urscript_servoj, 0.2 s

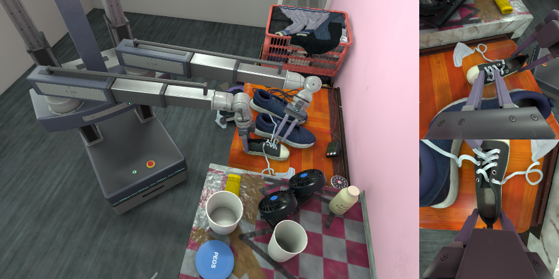R joints -49 177 155 -1 -78 5, 570 414 33, 15 14 -98, 69 -72 0, 49. L joints 43 170 168 39 -107 87, 641 519 88, 20 -64 -74, -86 -48 19, 22. Torso joints 356. Camera 1034 -57 912, -52 31 -80, 53 85 -1
servoj([-0.8486, 0.177, 0.155, -0.0214, -1.3599, 0.0880]) # right
rq_move(100) # right
servoj([0.7440, 0.170, 0.168, 0.6804, -1.8589, 1.5136]) # left
rq_move(185) # left
set_torso([0.356])

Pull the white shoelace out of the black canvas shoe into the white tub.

servoj([-0.8481, 0.177, 0.155, -0.0182, -1.3619, 0.0876]) # right
rq_move(131) # right
servoj([0.7404, 0.168, 0.166, 0.6709, -1.8529, 1.5134]) # left
rq_move(217) # left
